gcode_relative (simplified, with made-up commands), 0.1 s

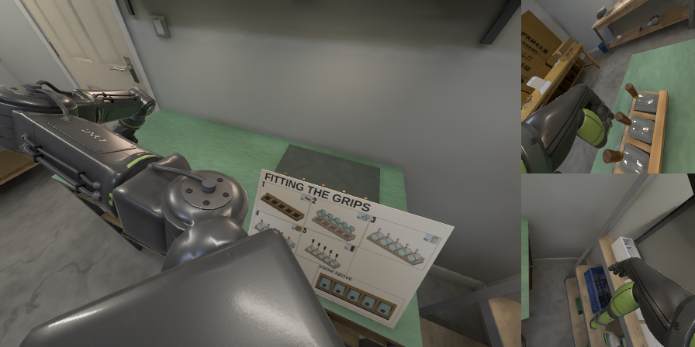R 504 -189 506, 0 0 -100, 100 0 0, 96, tips 15 -12 123, 21 106 124, 4 106 125, -13 107 122, -28 104 102. L -175 750 172, -11 4 -99, 99 -9 -11, 0, tips 21 -44 80, 17 -48 125, 6 -43 74, -10 -40 67, -22 -38 60. Base. Head 66 46. Camera 52 76 616, 28 63 -72, 91 -41 0

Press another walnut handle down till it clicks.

T1 G91 G1 X0.4 Y-0.4 Z-0.2
T2 G91 G1 X0.3 Y0.2 Z-4.1
